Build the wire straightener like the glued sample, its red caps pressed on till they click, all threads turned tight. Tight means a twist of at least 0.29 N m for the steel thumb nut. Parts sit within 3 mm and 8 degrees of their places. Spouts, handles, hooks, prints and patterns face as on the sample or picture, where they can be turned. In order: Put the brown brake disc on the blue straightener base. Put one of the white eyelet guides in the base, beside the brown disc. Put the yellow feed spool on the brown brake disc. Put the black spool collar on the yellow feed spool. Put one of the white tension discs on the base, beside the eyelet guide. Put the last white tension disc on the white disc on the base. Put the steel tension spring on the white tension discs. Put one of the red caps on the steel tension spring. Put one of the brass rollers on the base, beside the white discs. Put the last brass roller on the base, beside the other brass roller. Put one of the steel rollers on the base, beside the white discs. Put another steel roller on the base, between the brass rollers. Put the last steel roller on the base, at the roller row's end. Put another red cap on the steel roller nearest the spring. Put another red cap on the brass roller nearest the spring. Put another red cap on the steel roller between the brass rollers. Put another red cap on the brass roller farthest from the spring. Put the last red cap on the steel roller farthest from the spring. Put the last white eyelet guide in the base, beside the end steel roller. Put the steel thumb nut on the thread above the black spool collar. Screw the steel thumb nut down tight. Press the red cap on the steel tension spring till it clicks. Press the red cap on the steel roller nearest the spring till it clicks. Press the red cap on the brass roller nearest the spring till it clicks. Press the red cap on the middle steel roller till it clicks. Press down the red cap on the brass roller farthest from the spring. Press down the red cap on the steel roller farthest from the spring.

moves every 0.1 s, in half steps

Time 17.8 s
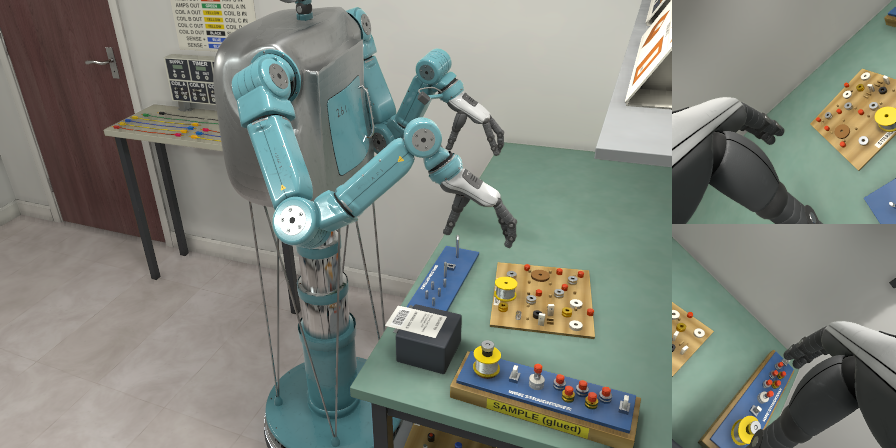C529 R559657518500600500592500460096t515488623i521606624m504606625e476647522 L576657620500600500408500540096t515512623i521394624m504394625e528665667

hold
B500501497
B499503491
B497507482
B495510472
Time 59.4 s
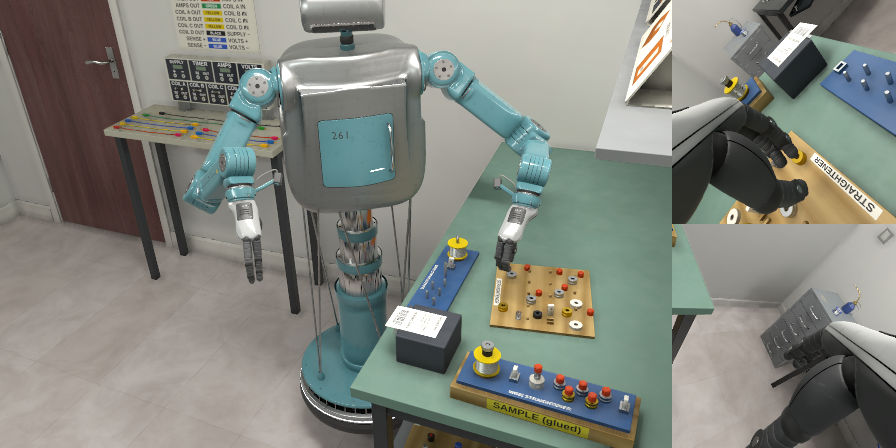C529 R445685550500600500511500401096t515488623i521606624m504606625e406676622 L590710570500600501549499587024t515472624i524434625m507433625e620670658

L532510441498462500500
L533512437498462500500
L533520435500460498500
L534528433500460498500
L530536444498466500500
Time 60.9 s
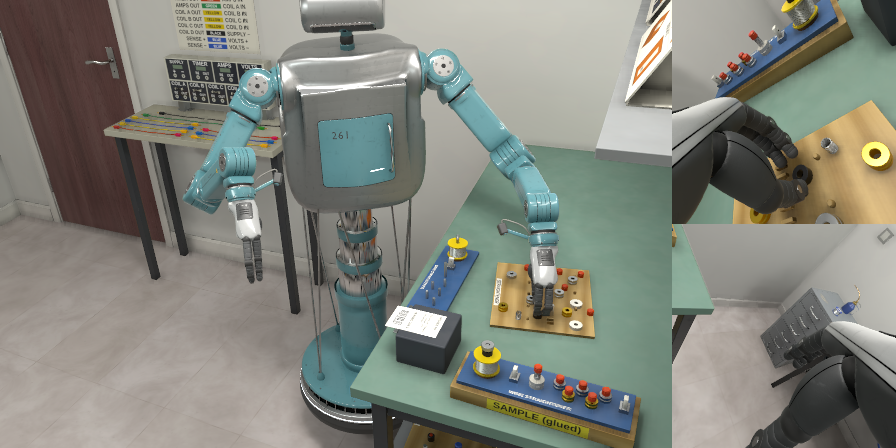C529 R445685550500600500511500401096t515488623i521606624m504606625e406676622 L602725547500600500503500600024t515472624i524434625m507433625e607676643

L500530500
L500518500
hold
L500502500
hold
hold
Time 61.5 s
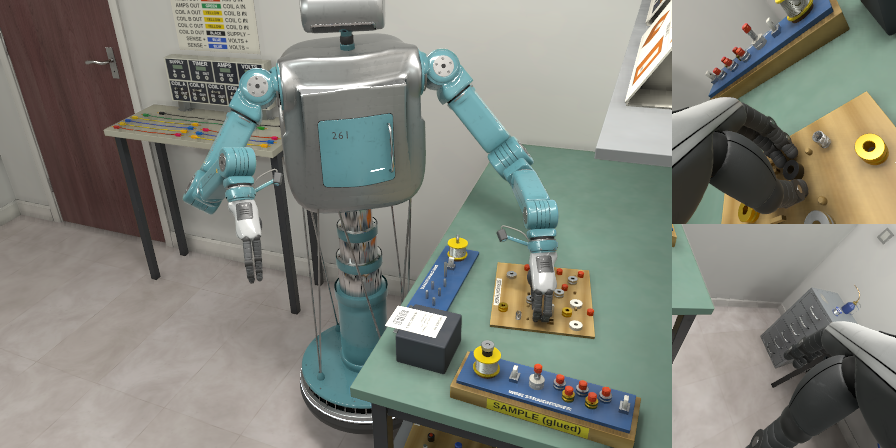C529 R445685550500600500511500401096t515488623i521606624m504606625e406676622 L602730547500600500504500600024t515472624i524434625m507433625e606677643

Lt500496500i500504500m500504500
hold
Li500504500m500504500
Lt500497500i500505500m500504500
Lm500504500
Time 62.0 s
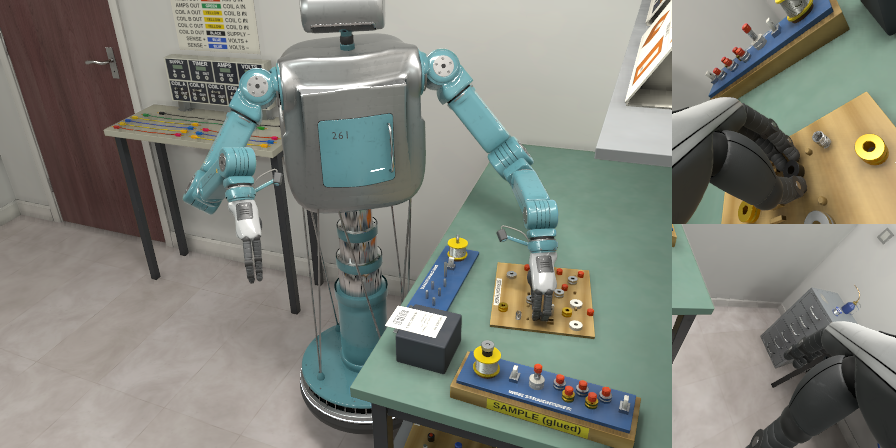C529 R445685550500600500511500401096t515488623i521606624m504606625e406676622 L602730547500600500504500600016t515469624i524438625m507438625e606677643

Lt500502500i500505500m500499500
Lt500498499i499501499m500500499
Lt501493498i499501499m500502499
L500486500t501492498
L500460500t501495499
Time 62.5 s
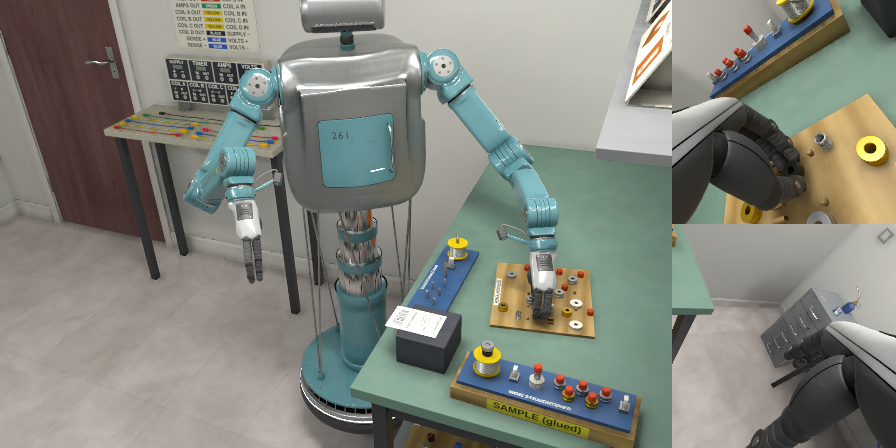C529 R445685550500600500511500401096t515488623i521606624m504606625e406676622 L602728548500600500503500600014t515468624i524439625m507438625e607677643

L494434511500506500500t500496499
L482422534500518500500
L472430556500528500500i500503499
L464450571500536500500t500495499m499503499
L460468579502540500500t500494499
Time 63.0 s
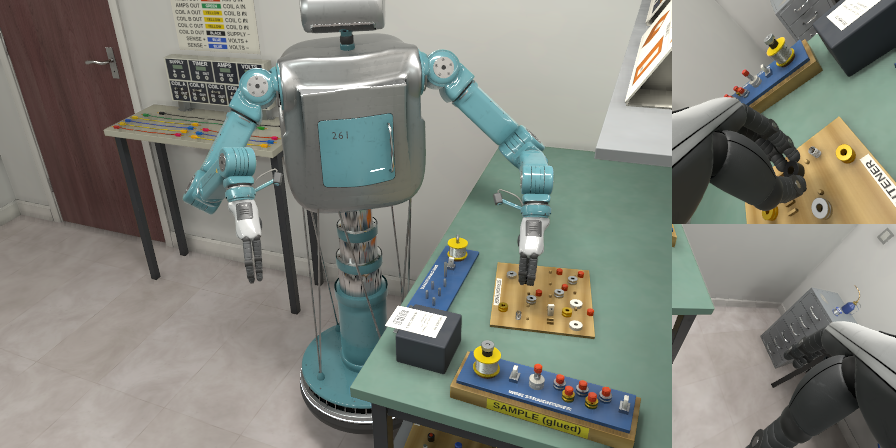C529 R445685550500600500511500401096t515488623i521606624m504606625e406676622 L596711560501600499525500597014t515468624i524440625m506439625e615673651

L460480579502542500500
L461486577502540502500i499503499
L461490575502540502500t500494498m500504498
L461490573500540502500
L464488571500540500500
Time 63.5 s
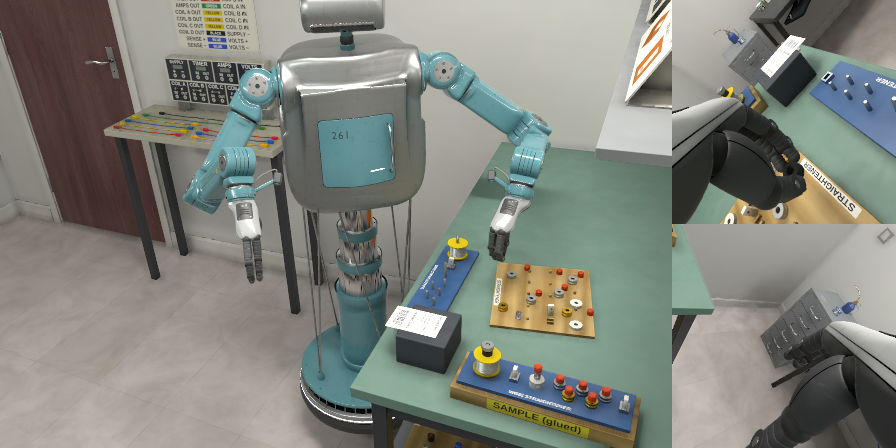C529 R445685550500600500511500401096t515488623i521606624m504606625e406676622 L586707579500600499557501582013t515468624i524440625m506439624e623668664

L464488571502542500500
L463488573502542500500
L461488573502540502500
L461488577502540502500
L458490580500540500500
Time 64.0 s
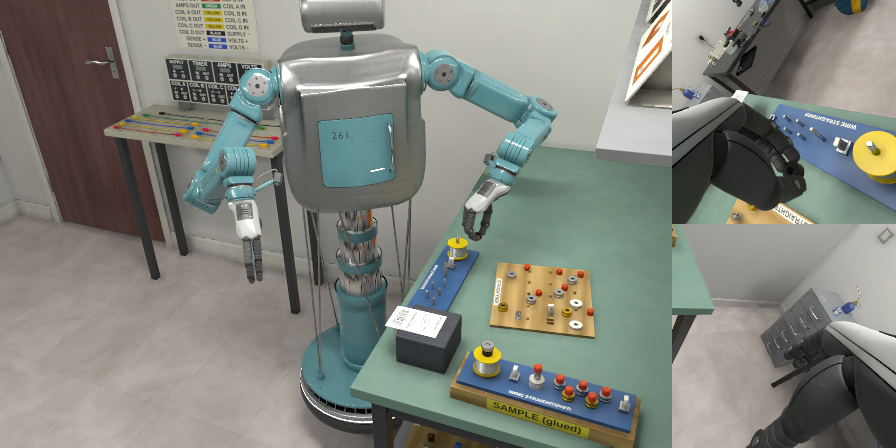C529 R445685550500600500511500401096t515488623i521606624m504606625e406676622 L576704599500600500583500555013t515468624i524440625m506439624e629660672

L456494584500540500500
L461504575502534500500
L472518556502524500500e500498522
L484522534502512500500
L491514515
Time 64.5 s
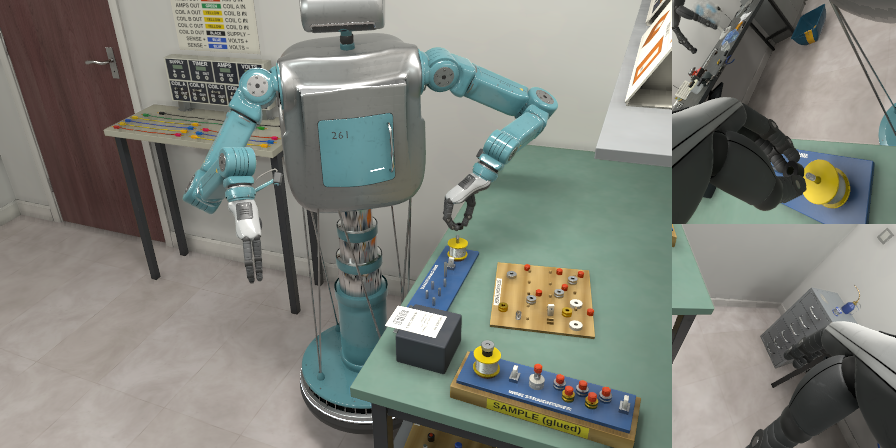C529 R445685550500600500511500401096t515488623i521606624m504606625e406676623 L568707614500600500593500536013t515468624i524440625m506439624e631657678

L497504504
hold
hold
L500516500
L498530500
L498532500500502500500
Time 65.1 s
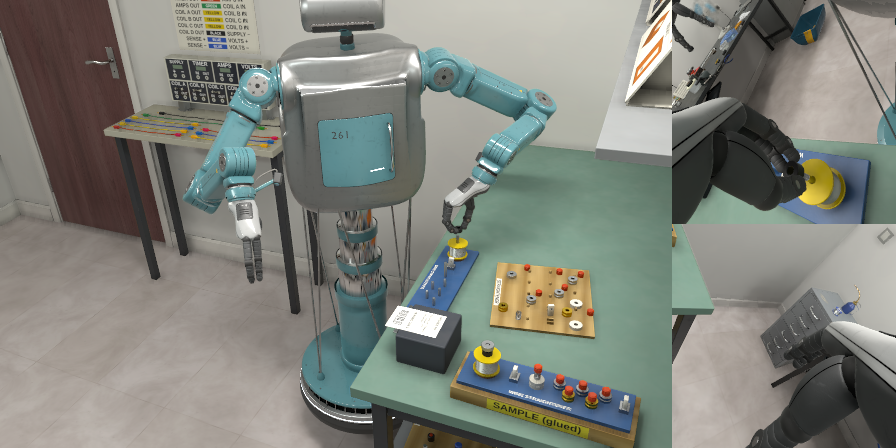C529 R445685550500600500511500401096t515488623i521606624m504606625e406676623 L568710614500600500593500536013t515468624i524440625m506439624e630658679

L500526500
L500528500
L500532502
L500522500
hold
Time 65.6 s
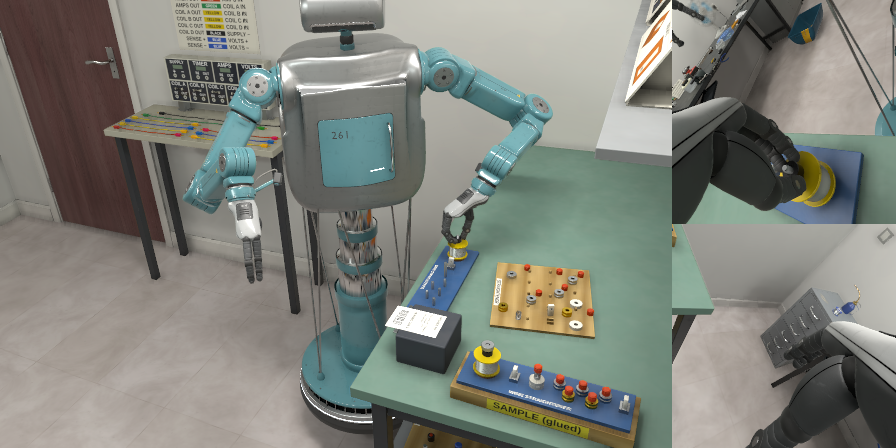C529 R445685550500600500511500401096t515488623i521606624m504606625e406676623 L567717614500600500594500535013t515468624i524440625m506439624e628662680

hold
hold
L500502500t500497500i500502500m500502500
Lt500501500i500501500m500501500
Li500499500m500499500
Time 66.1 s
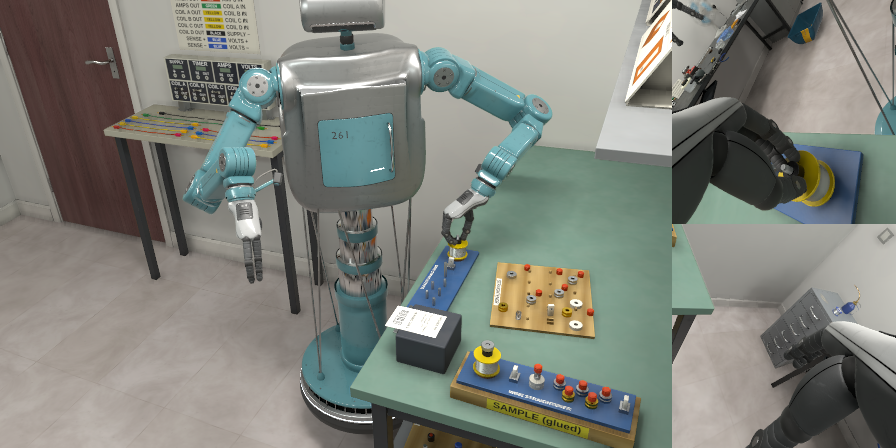C529 R445685550500600500511500401096t515488623i521606624m504606625e406676623 L567717614500600500594500535015t515469624i524439625m506439625e628662680

Lt500501500i500498500m500498500
Lt500501500i500498500
hold
Li500498500m500499500
Lt500501500i500498500m500498500
